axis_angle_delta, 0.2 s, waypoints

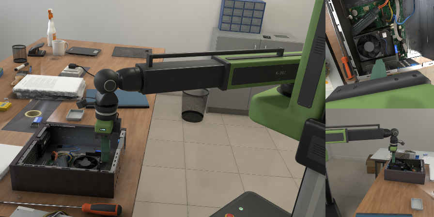R 298 737 89, 0 0 -100, 71 -70 0, 0. Camera -467 1275 689, 64 -65 -41, -69 -72 8

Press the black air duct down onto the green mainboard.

position: 0.0 0.0 -0.5; rotation: 0.23 -0.20 -0.95 0.6
